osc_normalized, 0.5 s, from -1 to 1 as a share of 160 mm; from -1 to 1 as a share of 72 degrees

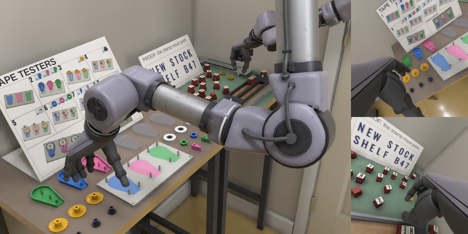R 259 -481 89, 2 0 -100, 83 -56 1, 12, tips 14 27 124, 22 66 125, 5 43 70, -11 40 62, -27 39 56. L 338 334 167, -19 1 -98, -96 21 19, 96, tips 15 12 123, 26 -105 124, 5 -106 125, -16 -106 122, -40 -102 103. Base. Camera -74 888 708, 35 -79 -51, -92 -39 -2

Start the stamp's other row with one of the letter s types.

[0.762, 0.114, -0.013, -0.004, -0.006, 0.049, 0.74, 0.000, 0.000, 0.000, 0.000, 0.000, 0.000, 0.000, 0.001, 0.014, 0.001, 0.004, 0.010, 0.001, -0.005, 0.007, 0.000, 0.000, 0.000, 0.000, 0.000, 0.000, -1.00, 0.000, 0.000, 0.000, 0.000, 0.000, 0.000, 0.000, 0.000, 0.000, 0.000, 0.000, 0.000, 0.000, 0.000, 0.000, 0.000, 0.000, 0.000]
